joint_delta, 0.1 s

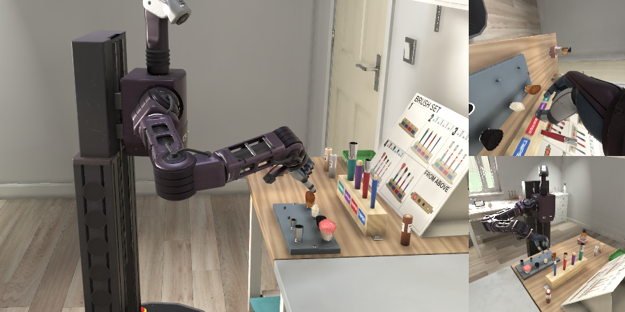R joints 52 73 -49 114 111 -54 -90, 462 -201 101, 60 17 -78, -27 96 0, 17, tips 12 19 104, 13 60 105, 5 37 63, -8 34 55, -18 33 50. Torso joints 557. Base. Camera 351 -1564 637, -5 95 -32, 100 6 1

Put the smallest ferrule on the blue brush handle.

R407606516500625540328501t501500500i500500500m500500500r500500500l500500500 B500500500
